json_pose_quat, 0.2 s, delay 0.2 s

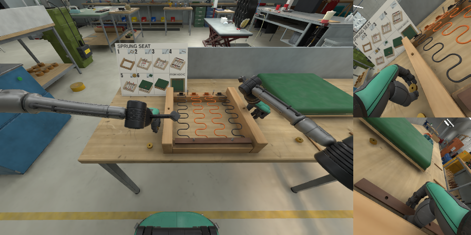R 584 -397 14, 0 0 -100, 0 -100 0, 20, tips 15 13 125, 23 47 125, 6 48 125, -10 42 58, -22 41 52. L 477 90 55, 3 -1 -100, -100 0 -3, 17, tips 15 -31 124, 24 -62 125, 6 -64 125, -10 -43 56, -22 -42 51. Base. Head 0 38. Camera 153 0 466, 68 0 -73, 0 -100 0
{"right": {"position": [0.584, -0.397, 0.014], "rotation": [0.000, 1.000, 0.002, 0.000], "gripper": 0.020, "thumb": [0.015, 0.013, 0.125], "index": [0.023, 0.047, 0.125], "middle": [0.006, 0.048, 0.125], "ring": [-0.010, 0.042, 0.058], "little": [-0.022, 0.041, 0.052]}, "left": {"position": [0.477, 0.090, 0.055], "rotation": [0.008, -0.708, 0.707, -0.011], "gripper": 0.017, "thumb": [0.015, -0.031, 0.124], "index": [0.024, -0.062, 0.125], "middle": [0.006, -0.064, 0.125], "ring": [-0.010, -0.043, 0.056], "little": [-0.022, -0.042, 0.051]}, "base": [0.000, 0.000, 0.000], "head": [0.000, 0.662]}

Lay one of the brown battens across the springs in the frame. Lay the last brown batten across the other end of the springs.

{"right": {"position": [0.584, -0.396, 0.059], "rotation": [0.001, 1.000, 0.010, -0.002], "gripper": 0.005, "thumb": [0.016, 0.022, 0.124], "index": [0.022, 0.042, 0.123], "middle": [0.006, 0.045, 0.123], "little": [-0.021, 0.041, 0.053]}, "left": {"position": [0.478, 0.090, 0.056], "gripper": 0.002, "thumb": [0.016, -0.043, 0.121], "index": [0.023, -0.057, 0.123], "middle": [0.006, -0.055, 0.121], "ring": [-0.010, -0.043, 0.055]}}
